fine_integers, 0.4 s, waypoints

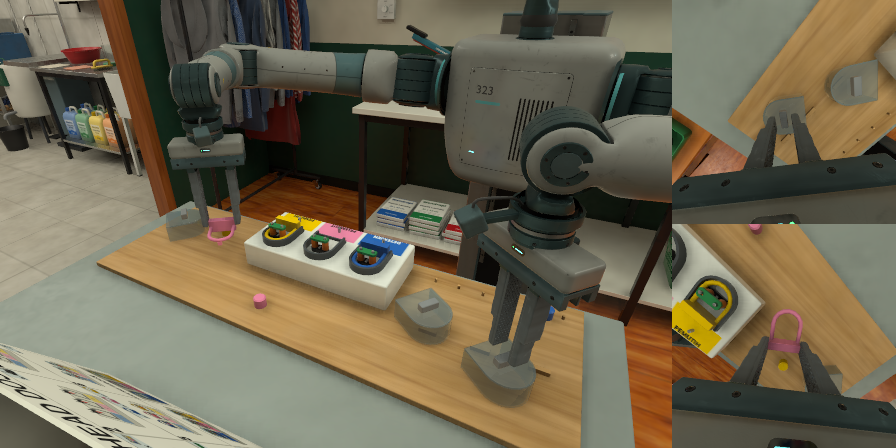R 549 -422 941, 1 0 -100, 69 -73 0, 51. L 558 146 935, 0 0 -100, -57 -82 0, 26. Camera 971 186 1327, -69 -52 -50, -59 81 -3
54941,-42189,94057,-29170,-11638,-121,5122,55783,14567,93491,-30008,9295,10,2600

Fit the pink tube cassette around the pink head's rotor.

51577,-32206,101873,-28725,-12721,-7,4123,55781,14614,93483,-30015,9297,2,2600
